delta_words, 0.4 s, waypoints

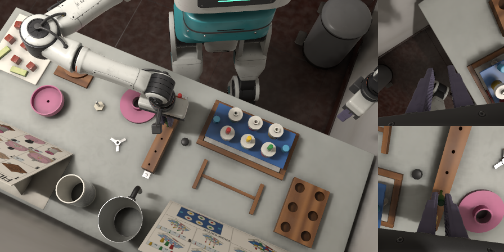R -76 1094 349, 0 100 0, -96 0 28, 13. L 445 1022 350, 0 100 0, -72 0 -69, 28. Base. Camera 1185, -1 96 29, 100 1 0

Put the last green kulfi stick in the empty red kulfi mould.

R up 16 tipaway 0 close 13 L tipaway 0 B500500500
